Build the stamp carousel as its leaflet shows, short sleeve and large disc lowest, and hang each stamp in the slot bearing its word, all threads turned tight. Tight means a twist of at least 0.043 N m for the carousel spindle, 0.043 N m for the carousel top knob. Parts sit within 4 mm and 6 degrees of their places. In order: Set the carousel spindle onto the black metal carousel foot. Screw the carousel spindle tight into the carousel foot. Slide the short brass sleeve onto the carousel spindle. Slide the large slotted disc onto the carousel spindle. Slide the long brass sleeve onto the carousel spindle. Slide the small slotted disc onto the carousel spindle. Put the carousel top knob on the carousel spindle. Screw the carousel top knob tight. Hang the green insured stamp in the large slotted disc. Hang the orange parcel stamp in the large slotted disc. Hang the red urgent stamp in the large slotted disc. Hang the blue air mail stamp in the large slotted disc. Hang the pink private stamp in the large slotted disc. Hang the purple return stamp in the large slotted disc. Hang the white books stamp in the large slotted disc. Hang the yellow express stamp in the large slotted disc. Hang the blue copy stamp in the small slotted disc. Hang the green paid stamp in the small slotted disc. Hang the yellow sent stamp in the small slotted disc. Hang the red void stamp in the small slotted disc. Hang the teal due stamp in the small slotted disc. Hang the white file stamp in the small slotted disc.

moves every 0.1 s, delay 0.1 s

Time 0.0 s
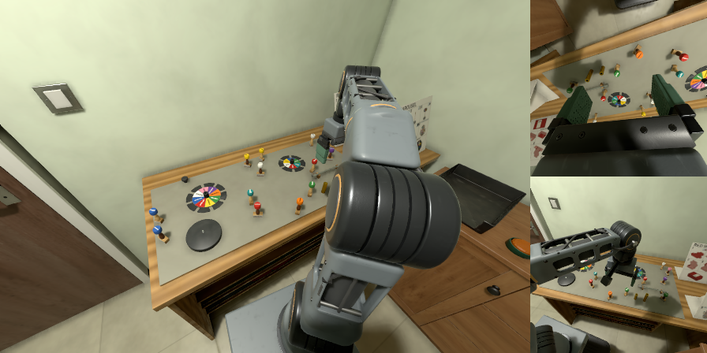C542 R551579361500600499407499462094e530539280

hold
R500497500
R500490500e500491500
R500482500e500482500
R500477500e500478500
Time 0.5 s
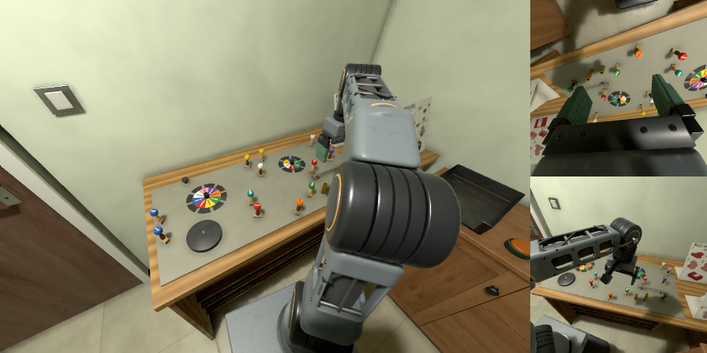C542 R551578361500600499407499462094e530540280

R500476500e500479500
R500478500e500480500
R500480500e500480500
R500482500e500480500
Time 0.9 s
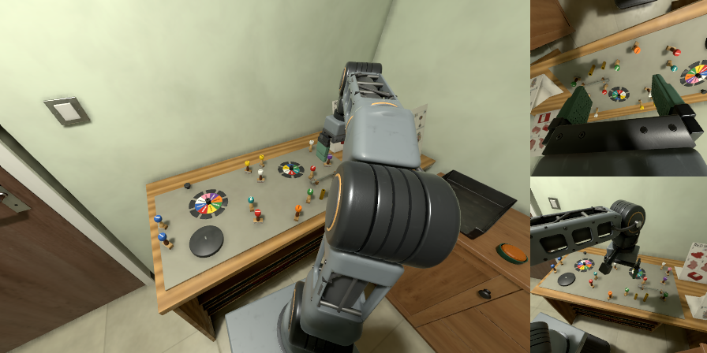C542 R551577361500600499407499463094e530540280

R500489500e500482499
hold
hold
hold
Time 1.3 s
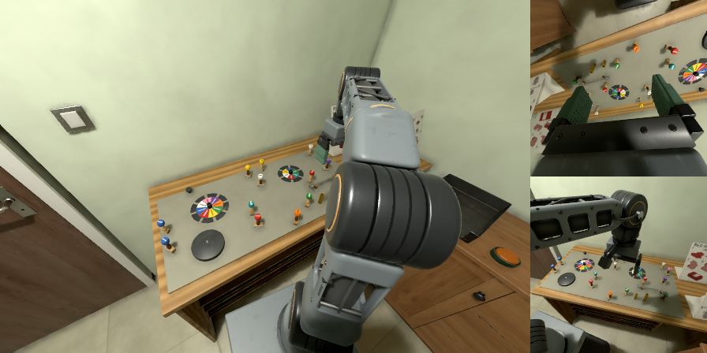C542 R551579361500600499407499463094e530539280

hold
hold
B500500496
B500500484
B500500465
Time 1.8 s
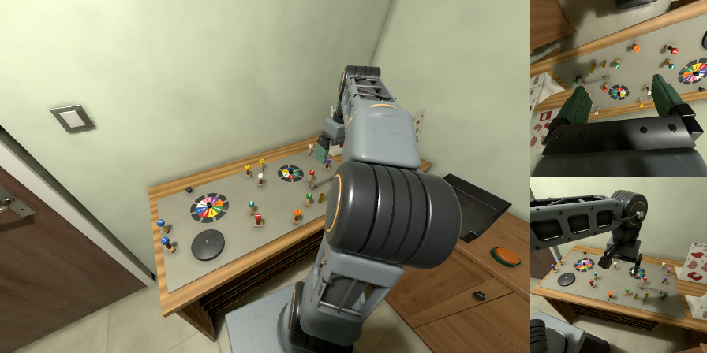C542 R551579361500600499407499463094e530539280

R501499500 B500500449
B500500440
R501500500 B500500441
B500500448
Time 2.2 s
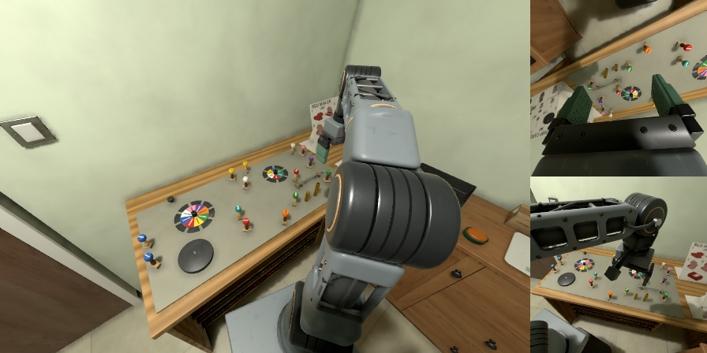C542 R552579361500600499407499463094e530539280

B500500462
B500500480
R499500500 B505500494
B518500497
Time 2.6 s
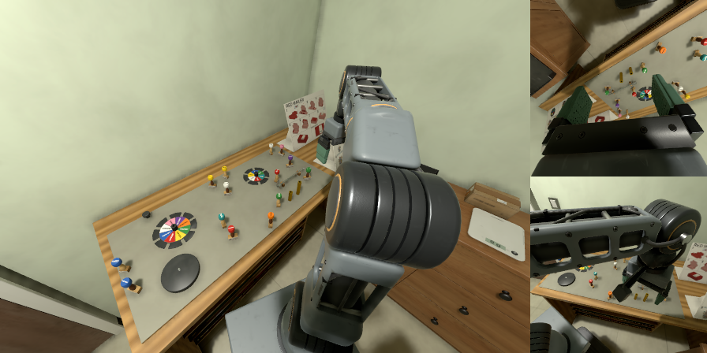C542 R552579361500600499407499463094e530539280

B530500493
B534500489
B525500491
B511500497
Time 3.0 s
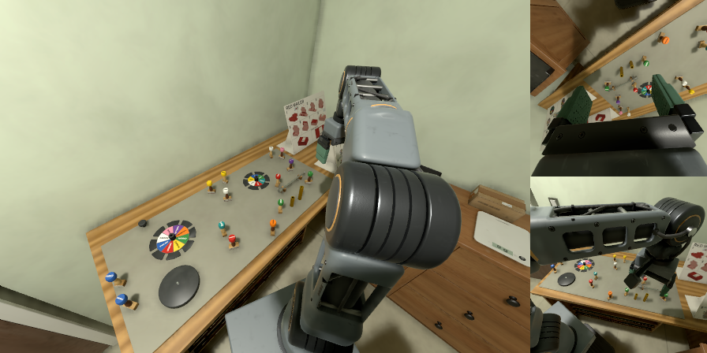C542 R552579361500600499407499463094e530539280

B504500510
B505500527
R498500502 B510500544
B514501556
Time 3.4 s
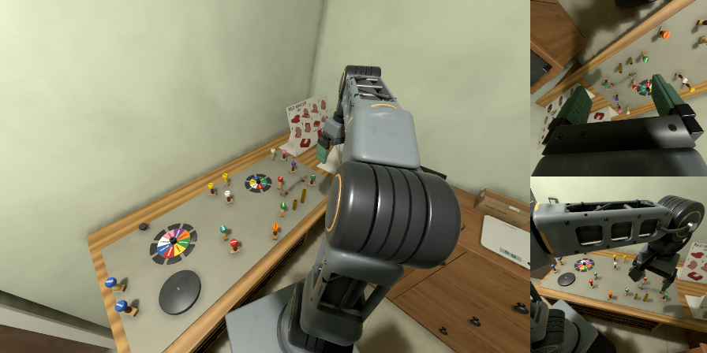C542 R552579361500600499407499463094e530539280

R499500500 B516501564
R499500500 B517501568
B517501568
B516501564
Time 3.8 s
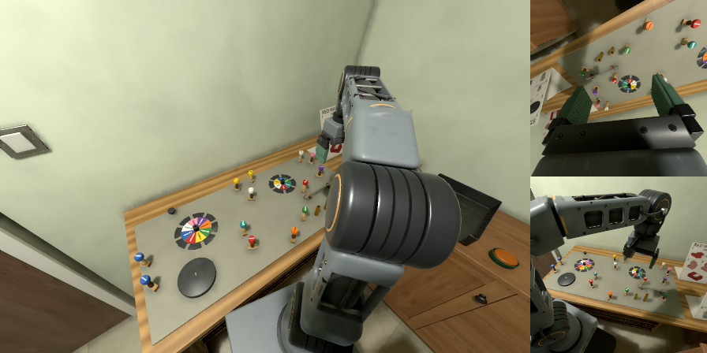C542 R551579361500600499407499463094e530539280

B514501556
B512501545
B508500530
R501500500 B504500514
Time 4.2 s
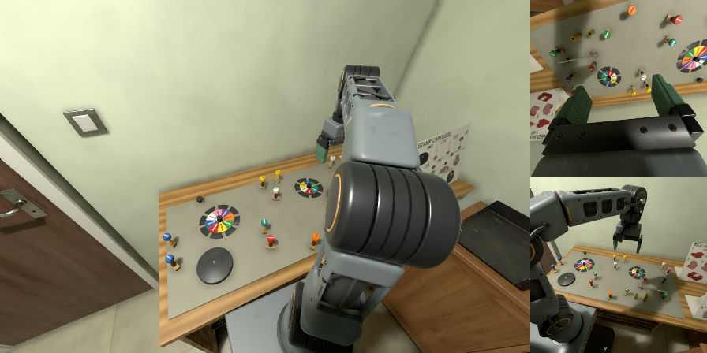C542 R551579361500600499407499463094e530539280

R502500499
hold
hold
hold
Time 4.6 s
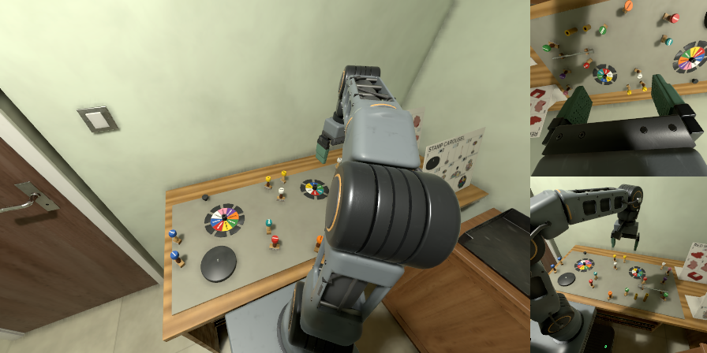C542 R551579361500600499407499462094e530539280

R507507503500494500460
R515517508500487500460
R525529514500479499460
R534539518500471499500
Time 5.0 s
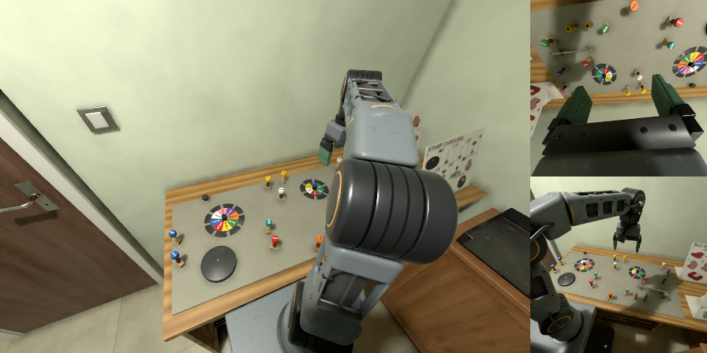C542 R555582363500600499411499454094e531539282

R539545520500466500460
R541547521500464500460
R541547522501464499460
R541547522501464499464
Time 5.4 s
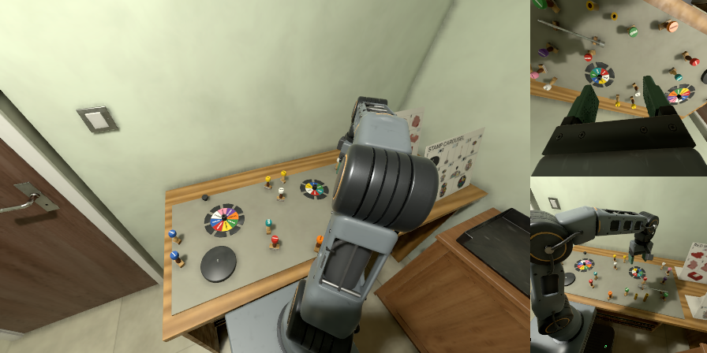C542 R571601372500600499444499417066e537542294

R542547522500464499500
R541546521500465499500
R540545521500466500500
R537542520500468500500
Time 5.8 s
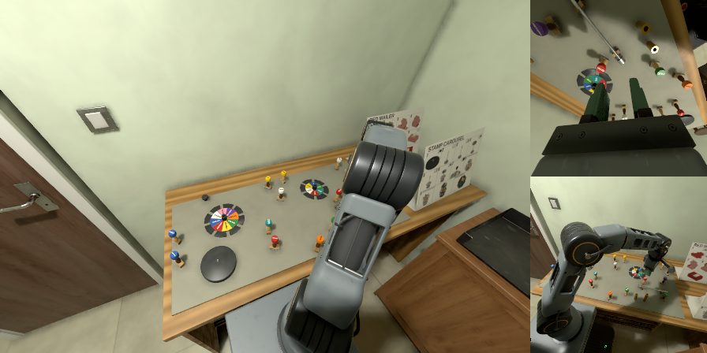C542 R589622381500600499494499400030e549551309

R529533515501475499500
R518521509501483499500
R509510504
R503503502500498500500
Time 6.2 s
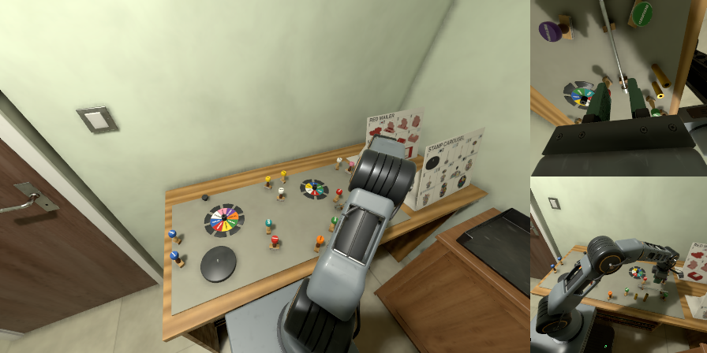C542 R601636387500600500532500405030e558562319

hold
hold
hold
hold
R497506500498499506500
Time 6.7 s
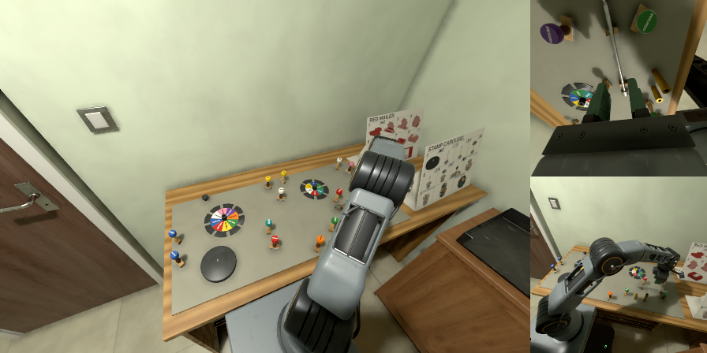C542 R602637388500600499534500406030e558562319

R495513499496499513500
R494521498493499521500
R492525497490499527500
R492526497490499527500
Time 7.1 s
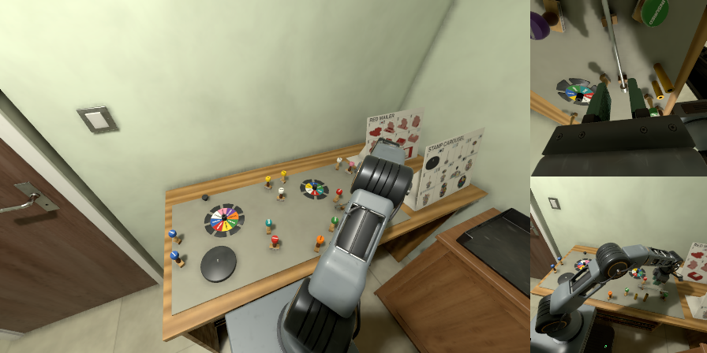C542 R600642387481598493535500406030e564570323

R493525497492499523500
R495522498495500514500
R498521500497500506500
R499519500
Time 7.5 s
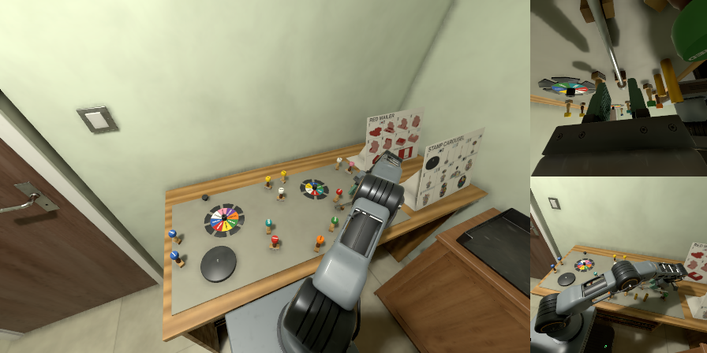C542 R597653386451585481536500407030e572589330

R500518500
R500514500
R500511500500500500470
hold
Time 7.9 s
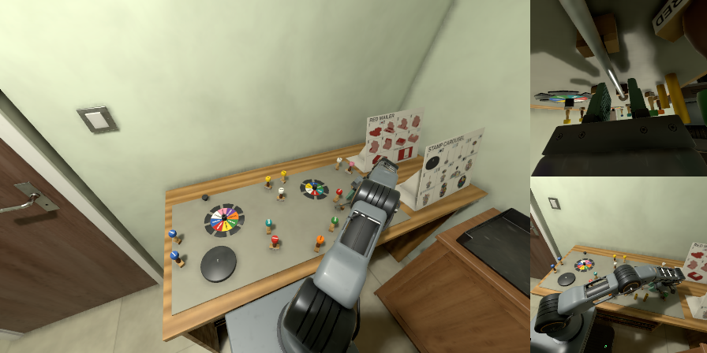C542 R597661386449584480536500407030e573594331

R500501500
R500500500
hold
hold
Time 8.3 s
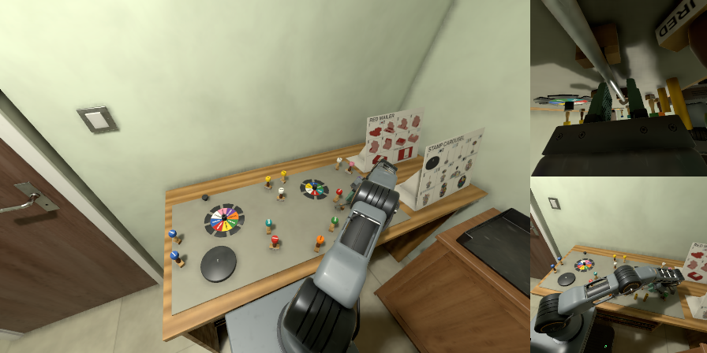C542 R597662386449584480536500407022e573595332

hold
hold
hold
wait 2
R500495500
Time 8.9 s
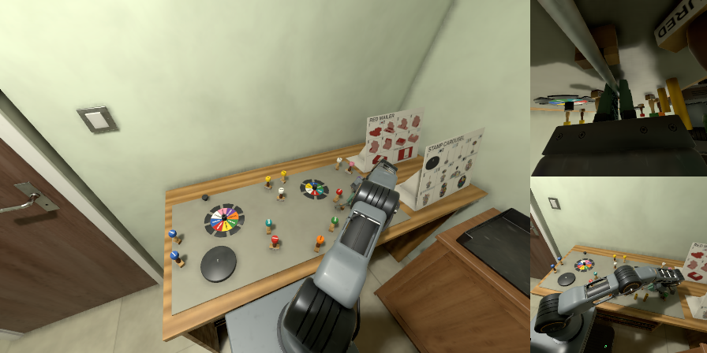C542 R597662386449584480536500407007e573595332

R499490500
R497483499501499498500
R492479496502498496500
R482476491504495492500
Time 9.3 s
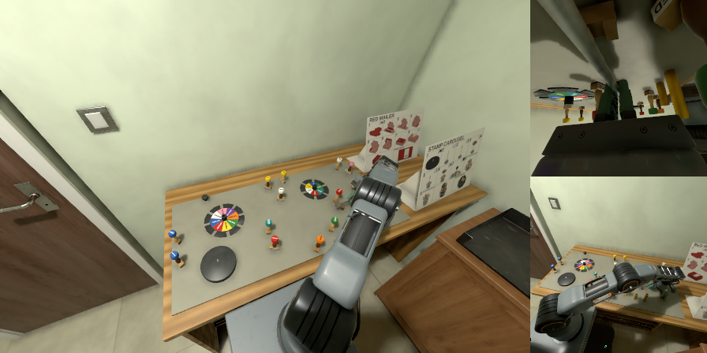C542 R596657386451585481537500407007e572591331

R472476486505492487500
R462477481508489483500
R456478478510488482500
R454477477511487481500
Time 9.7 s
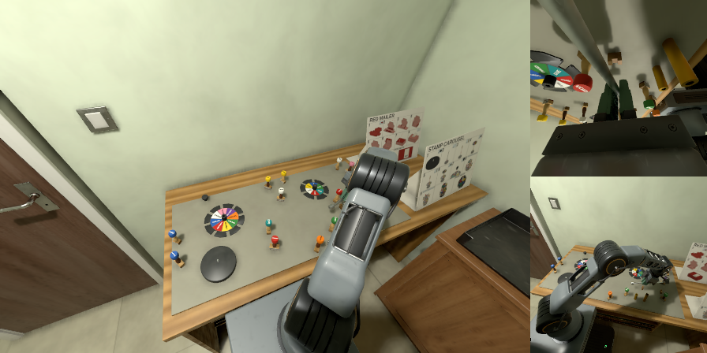C542 R582647379473595486549501413007e559566322

R453476477512486481500
R452476477513487482500
R451476478515487483500
R451476478515487484500
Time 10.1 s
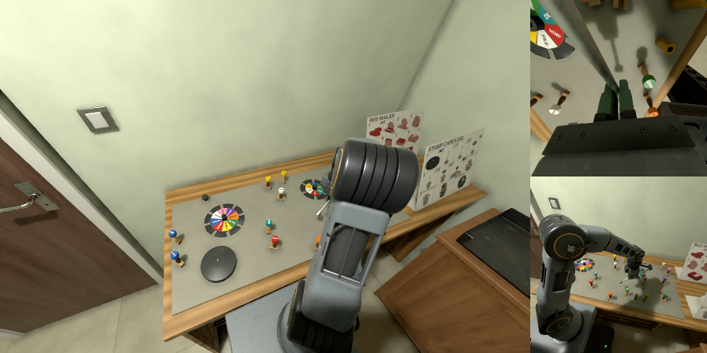C542 R561637369503600503566500425007e539545301

R451477477514488486500
R449481476512490489500
R448486474509493492500
R448489473507495495500
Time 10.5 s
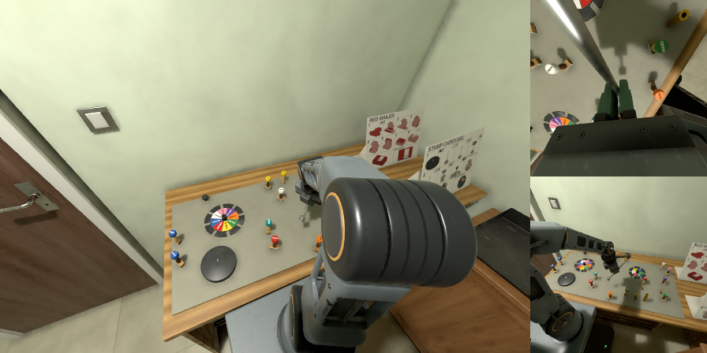C542 R539628359521594526578500438007e528538275

R447491472505496497500
R447491471504497497500
R447492472504497497500
R447492472505497497500
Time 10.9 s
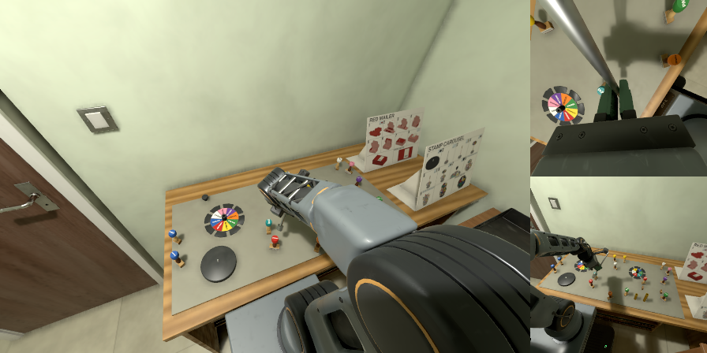C542 R516623346525590536582500443007e532539259

R447493472505497497500
R446498473506495496500
R446503474507494495500
R446508475510493494500
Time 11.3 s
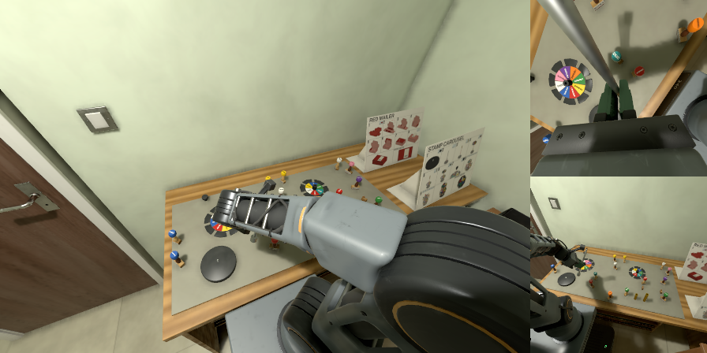C542 R492621334527584548586500450007e538539262

R446513476512492493500
R446515477512492493500
R445515477513492494500
R447514477513492495500
